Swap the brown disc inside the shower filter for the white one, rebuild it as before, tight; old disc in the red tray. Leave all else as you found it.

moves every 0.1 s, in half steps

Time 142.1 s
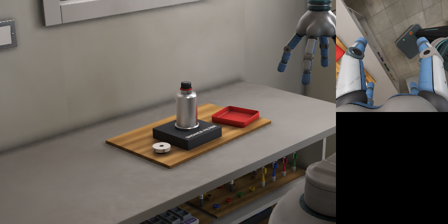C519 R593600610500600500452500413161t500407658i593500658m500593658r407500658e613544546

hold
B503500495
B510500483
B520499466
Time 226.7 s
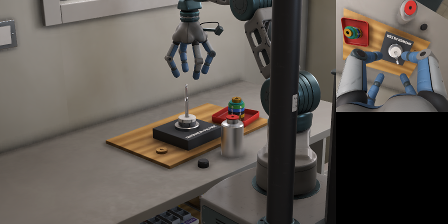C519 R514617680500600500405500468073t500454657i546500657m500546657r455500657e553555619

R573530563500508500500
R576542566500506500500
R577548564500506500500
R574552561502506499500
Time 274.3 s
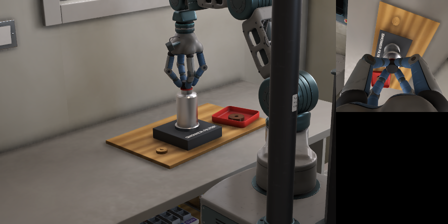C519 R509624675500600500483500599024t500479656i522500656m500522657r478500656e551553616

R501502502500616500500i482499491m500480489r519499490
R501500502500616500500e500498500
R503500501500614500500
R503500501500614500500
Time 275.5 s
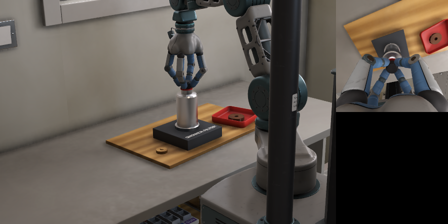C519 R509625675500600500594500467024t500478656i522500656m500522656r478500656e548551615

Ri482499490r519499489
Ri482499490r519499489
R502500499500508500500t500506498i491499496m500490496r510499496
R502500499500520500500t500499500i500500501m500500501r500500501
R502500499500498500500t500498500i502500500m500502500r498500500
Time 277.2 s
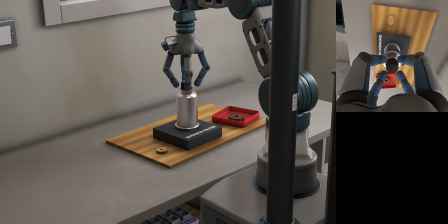C519 R509624675500600500481500598045t500468657i532500657m500532657r468500658e551553616

R499500498500388500500e507510506
R500500500500388500500
R501498502500388500500
R500498500499388498500
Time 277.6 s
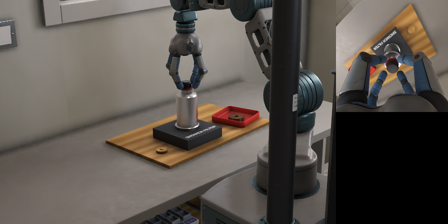C519 R509624675500600500416499554046t500468657i532500657m500533658r468500658e552555617

R499500498499388498500
R500500500500390500500
R500500500500390500500
R500500500500388500500e506510504
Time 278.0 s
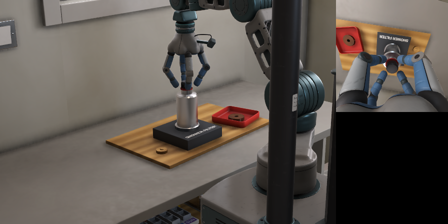C519 R509624675500600500401500487046t500468657i532500657m500533658r468500658e552555617

R500500500500388500500
R500500500500388500500
R500500500500388500500
R500500500500388500500
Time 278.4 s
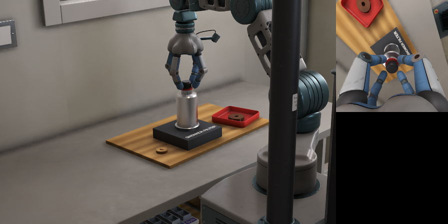C519 R509624675500600500450500414046t500468657i532500657m500533658r468500658e553557618

R500498500500390500500
R500498500500406500500t500512500i488500500m500487500r513500500
R497500499500436500500
R500500500500488500500i491500500m500491500r509500500
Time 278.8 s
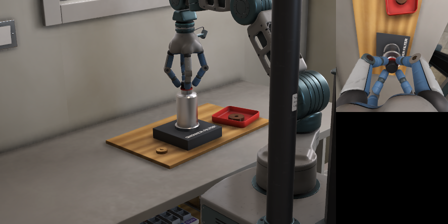C519 R509624675500600500513500401030t500476658i524500658m500525658r476500658e553557618

R500500500500552500500t500504497i494500497m500493496r507500496e502502499
R500502500500596500500t500509494i486500492m500485491r516500491
R500500500500612500500t500514492i479500488m500478487r523500487
R500498500500612500500
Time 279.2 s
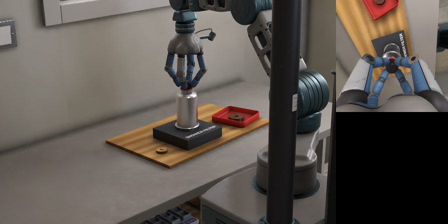C519 R509625675500600500460500409027t500478656i522500657m500523657r477500657e553557618

R500498500500612500500m500479489e500498500
R500498500500612500500t500512494
R500498500500612500500
R500498500500612500500
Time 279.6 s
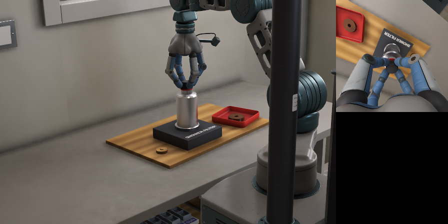C519 R509625675500600500410500457026t500478656i522500657m500523657r477500657e553556618

R500498500500612500500
R500498500500612500500e497498499
R501498502500612500500
R501498502500612500500
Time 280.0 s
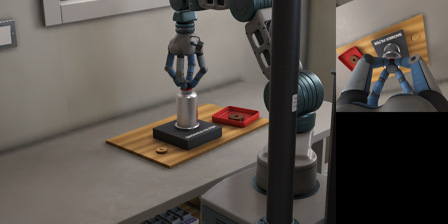C519 R509625675500600500410500544026t500478656i522500657m500523657r477500657e552555617

R501498502500612500500
R501498502500612500500
R501498502500612500500e498498501
R501498502500612500500
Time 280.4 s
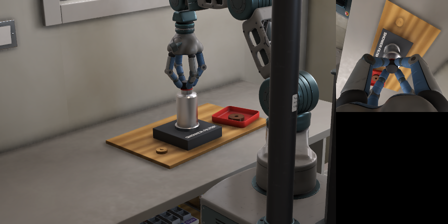C519 R509625675500600500470500595026t500478656i522500657m500523657r477500657e551554617

R503498501500612500500
R503498501500612500500
R503498501500612500500
R502498499500612500500
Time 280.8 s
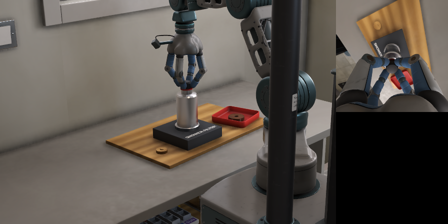C519 R509625675500600500539500592026t500478656i522500657m500523657r477500657e550553616

R502498499500612500500
R502498499500612500500e499498498
R502498499500612500500
R502498499500612500500
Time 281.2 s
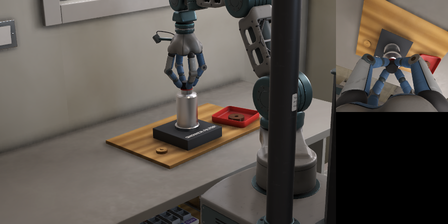C519 R509625675500600500593500536026t500478656i522500657m500523657r477500657e549552616

R502498499500612500500
R502498499500596500500t500506498i490500496m500490496r511500495
R502498499500566500500t500499500i501500500m500499500r501500500
R502498499500536500500t500498500i502500500m500502500r498500500
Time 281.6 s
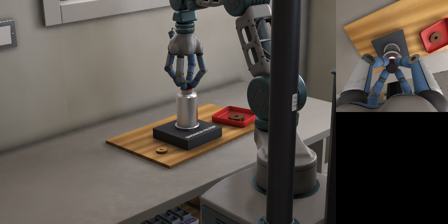C519 R509625675500600500592500461028t500476657i523500657m500523657r476500657e547551615

Rt500496500i504500500m500504500r496500500
Rt500493500i508500500m500508500r492500500
Rt500493500
Rm500505500
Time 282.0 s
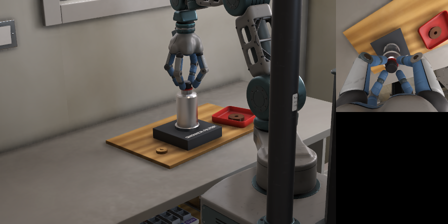C519 R509625675500600500589500455042t500469657i530500657m500530657r469500658e547551615

R498500501500492500500
R498500501500456500500
R500500500500414500500e509506505
R500500500500392500500
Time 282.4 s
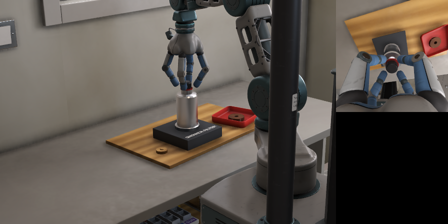C519 R509625675500600500599500485046t500467657i532500657m500532657r468500658e548551615

R502500499500390500500
R500500500500390500500
R500500500500388500500
R500500500500388500500t500500501
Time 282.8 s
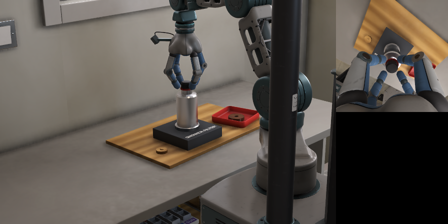C519 R509625675500600500580500560046t500467657i532500657m500532657r468500658e549552616

R500500500500388500500e511508506
R500500500500388500500
R502500499500388500500
R500500500500388500500
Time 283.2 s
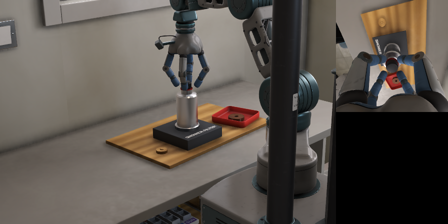C519 R509625675500600500511500599046t500467658i532500657m500532657r468500658e551553617

R497500499500388500500
R500500500500390500500
R500498500500390500500
R500498500500388500500
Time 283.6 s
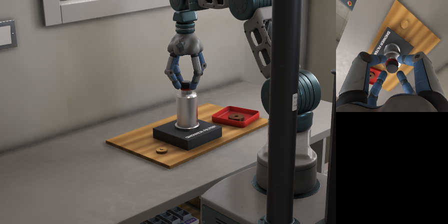C519 R509625675500600500436500577046t500467658i532500657m500532657r468500658e552554617

R500500500500388500500e507512506
R500500500499388498500
R500500500499388498500
R498500501500388500500
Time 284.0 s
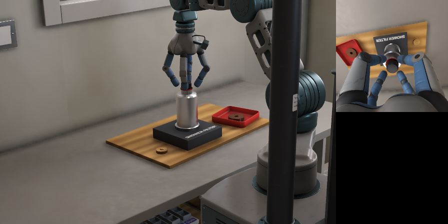C519 R509624675500600500400500507046t500467658i532500657m500532657r468500658e552556618

R500502500500390500500
R502500499500390500500
R500498500500388500500
R500498500500388500500
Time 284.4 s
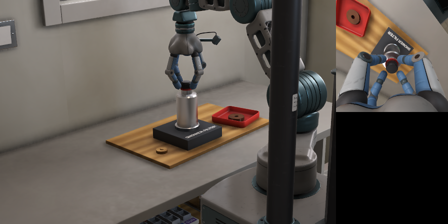C519 R509625675500600500419500441046t500467658i532500657m500532657r468500658e553556618

R500500500500388500500e504508500
R500500500500388500500
R500500500500394500500t500507500i495500501m500495501r507500500
R500500500501420502500t500513500i489500501m500489501r513500500
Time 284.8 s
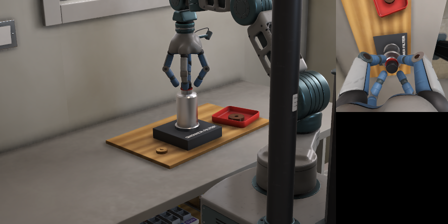C519 R509624675500600500496500400044t500469658i531500657m500531657r469500658e553557618

R500500500501458502500t500513500i488500500m500488500r513500500
R500500500500522500500t500503498i495500498m500495498r505500498
R500500500500578500500t500507496i490500495m500489495r512500494
R500500500500606500500t500512494i483500491m500482491r519500490e500500500
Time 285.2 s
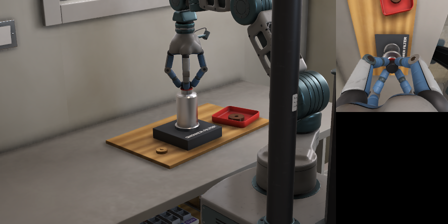C519 R509625675500600500489500401026t500478657i523500657m500523657r478500657e553557618

R502498499500612500500t500515493i479500489m500478489r523500488
R500498500500612500500
R500498500500612500500
R500498500500612500500
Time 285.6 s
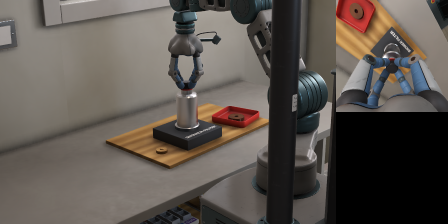C519 R509625675500600500421500439024t500479657i522500657m500522657r479500657e553556618

R500498500500612500500
R500498500500612500500e498500501
R500498500500612500500
R500498500500612500500
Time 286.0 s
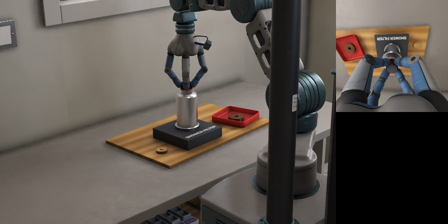C519 R509625675500600500401500515024t500479657i522500657m500522657r479500657e552556617

R500498500500612500500
R500498500500612500500
R500498500500612500500
R501498502498612501500
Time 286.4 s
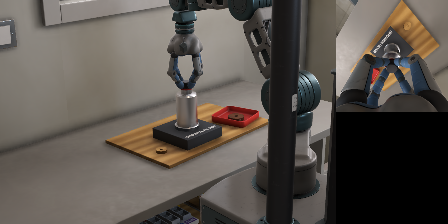C519 R509625675500600500443500582024t500479657i522500657m500522657r479500657e551554617

R501498502500612500500e498498501
R501498502500612500500
R501498502500612500500
R501498502500612500500
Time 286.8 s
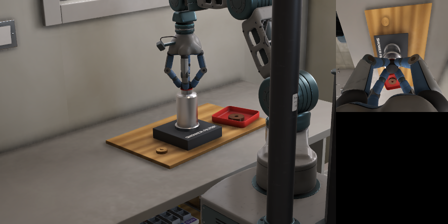C519 R509625675500600500520500598024t500479657i522500657m500522657r479500657e550553617

R501498502500612500500
R501498502501612502500
R503498501501612502500e501496497
R502498499500612500500
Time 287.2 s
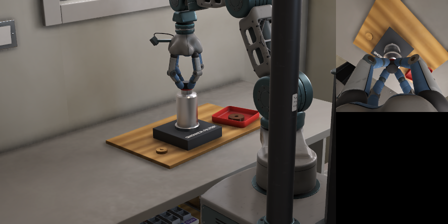C519 R509625675500600500584500554024t500479657i521500657m500522657r479500657e549552616

R503498501500612500500
R502498499500612500500
R502498499500608500500t500510495i485499493m500484492r517499492e497498497
R502498499500582500500t500503499i495500498m500495498r506500498
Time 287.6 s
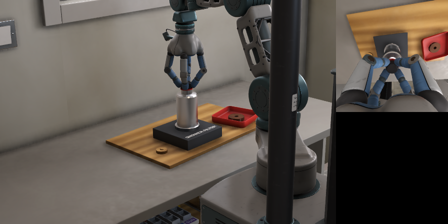C519 R509625675500600500597500477024t500479657i522500657m500522657r479500657e548551615

R502498499500550500500t500499500i501500500m500501500r499500500
R500498500500522500500t500497500i503500500m500503500r497500500
Rt500496500i505500500m500505500r495500500
Rt500491500i510500500m500510500r490500500
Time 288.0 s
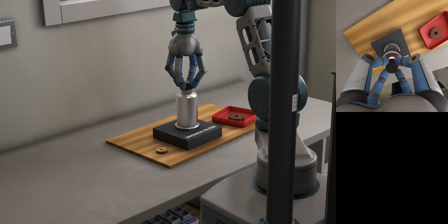C519 R509625675500600500589500455031t500475657i525500657m500525657r475500658e548551615

R500500500i507500500m500508500r492500500
Rr495500500
Rm500501500
R500500500500476500500i501500500
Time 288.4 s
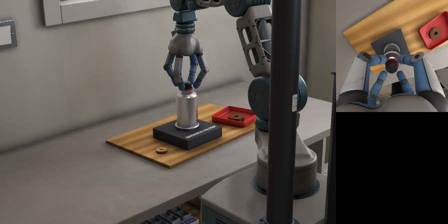C519 R509625675500600500590500456046t500468657i532500657m500533657r467500658e548551615

R500500500500432500500
R500500500500398500500
R502500499500386500500
R500500500500386500500
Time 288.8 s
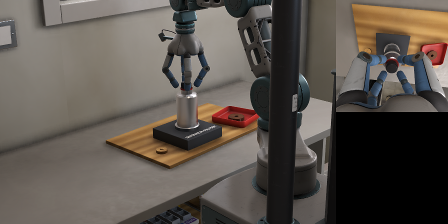C519 R509625675500600500599500516046t500467657i532500657m500532657r467500658e549552616

R500498500500386500500
R500500500500384500500e511508506
R500500500500384500500
R502500499500386500500
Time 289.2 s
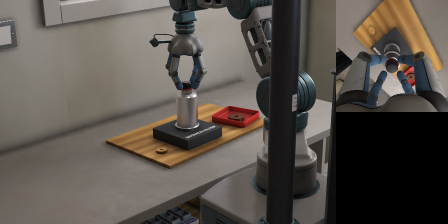C519 R509625675500600500554500584046t500467657i532500657m500532657r467500658e550553617

R499500498500386500500
R498500501500386500500
R501500502500386500500
R500500500500384500500
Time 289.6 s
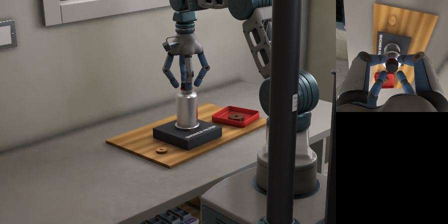C519 R509625675500600500475500597046t500467657i532500657m500532657r467500658e551554617

R499498498500384500500
R500498500500386500500e507510506
R500500500500386500500
R502502499500386500500
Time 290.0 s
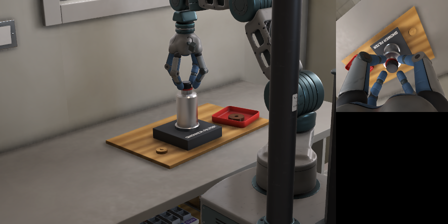C519 R509625675500600500412500547046t500467657i532500657m500532657r467500658e552555617

R500500500500384500500
R498500501500384500500
R500500500500386500500
R500500500500386500500
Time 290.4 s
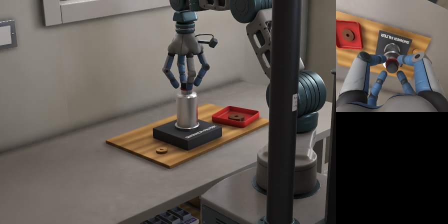C519 R509625675500600500406500466046t500467657i532500657m500532657r467500658e553556618

R500500500500386500500
R500500500502384499500
R500500500502384499500e503512501
R499498498500386500500
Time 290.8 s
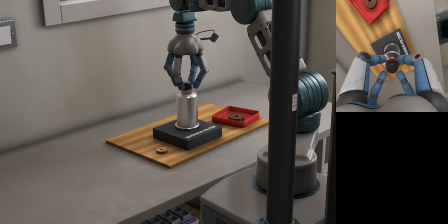C519 R509625675500600500462500408046t500467657i532500657m500532657r467500658e553557618

R502500499500386500500
R500500500500402500500t500511500i489500500m500488500r512500500
R500500500500434500500r513500500
R498500501500488500500t500511500i489500500m500489500r512500500
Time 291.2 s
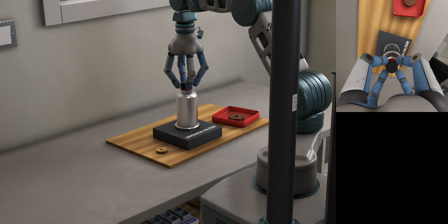C519 R509625675500600500528500404030t500476657i525500657m500524658r475500658e553558618

R500500500500552500500t500502499i496500499m500496498r505500498
R500500500500596500500t500506496i490500495m500489494r512500493
R500500500500612500500t500511494i483500491m500482490r519500489
R500498500500612500500t500513493i480500489m500479489r522500488
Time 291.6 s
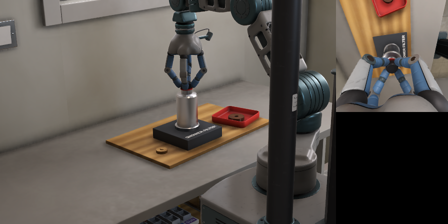C519 R509625675500600500474500403025t500478656i522500657m500522657r478500657e553557618

R500498500500612500500i481500490e500500500
R500498500500612500500t500512494
R500498500500612500500
R500498500500612500500
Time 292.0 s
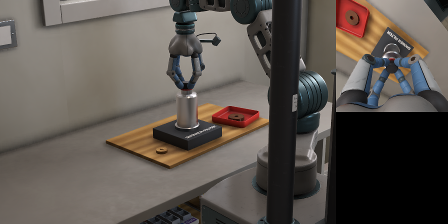C519 R509625675500600500412500452024t500478656i521500656m500521657r478500657e553556618

R500496500500612500500
R501498502500612500500e498498501
R501498502500612500500
R502496499500612500500
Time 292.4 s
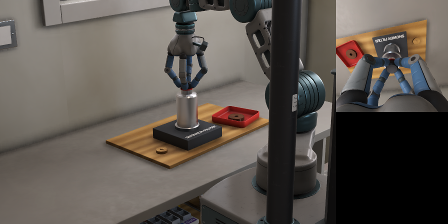C519 R509625675500600500405499530024t500478656i521500656m500521657r478500657e552555617

R500498500499612498500
R500498500499612498500
R503496501500612500500e500498500
R502498499500612500500
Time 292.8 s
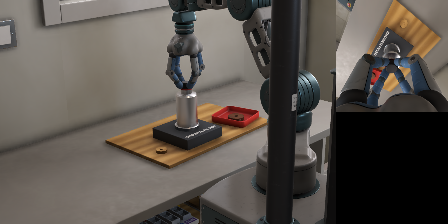C519 R509625675500600500456500590024t500478656i521500656m500521657r478500657e551554617

R502498499500612500500
R500498500500612500500
R502498499500612500500
R502498499500612500500
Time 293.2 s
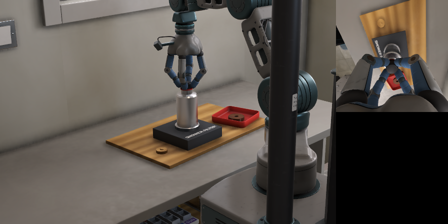C519 R509625675500600500534500594024t500478656i521500656m500521657r478500657e550553616

R502498499500612500500e499498498
R502498499500612500500
R502498499500612500500
R500498500500612500500t500510496i483500491m500482491r518500491
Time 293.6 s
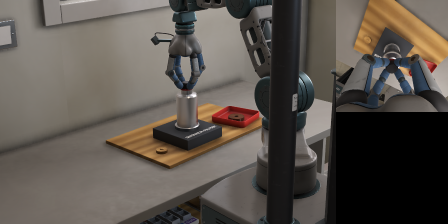C519 R509625675500600500591500541024t500478656i521500656m500521657r478500657e549552616

R502498499500612500500t500511495i481500490m500480489r520500489
R502498499500590500500
R500498500500548500500
hold
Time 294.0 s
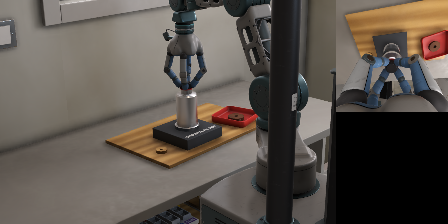C519 R509625675500600500599500483024t500478656i521500656m500521656r478500657e548551615

hold
hold
R500496500t500506497i490500495m500490495r511500495
Rt500499500i499500500m500499500r499500500
Rt500498500i502500500m500502500r498500500
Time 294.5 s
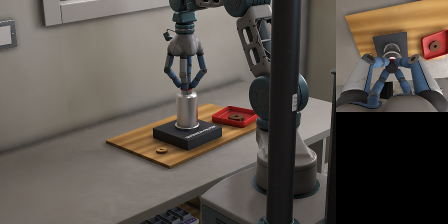C519 R509625675500600500599500483025t500478656i522500656m500522657r478500657e548551615

R500496500t500496500i504500500m500504500r496500500
R500496500t500490500i511500500m500511500r489500500
R500492500t500484500i516500500m500516500r484500499
R499478498t500489501r488500500
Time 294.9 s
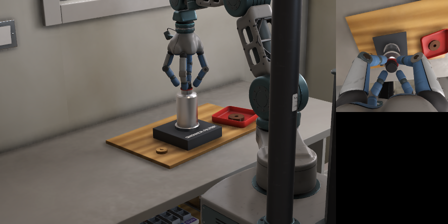C519 R509624676500600500598500482047t500466657i532500657m500532657r467500657e548551615

R501462497t500496501i506500500m500506500r495500500
R507450490t500488500i513500500m500513500r488500500
R514446478t500484500i516500500m500516500r484500500
R526450451t500487500e538480458
